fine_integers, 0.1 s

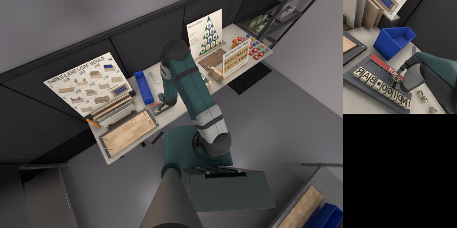R 448 227 47, 2 3 -100, 89 45 3, 16, tips 15 25 124, 15 69 125, 6 43 71. Base. Head -3 68. Camera -3 171 893, 37 -2 -93, -5 -100 0
44774,22673,4685,-16415,-26770,-504,1626,1503,2487,12421,1541,6902,12538,608,4325,7146,0,0,0,-462,11872

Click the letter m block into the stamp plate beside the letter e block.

45696,21651,7227,-16827,-26522,-506,1596,1512,2528,12427,1545,6882,12551,628,4371,7356,-1,1,0,-469,11865
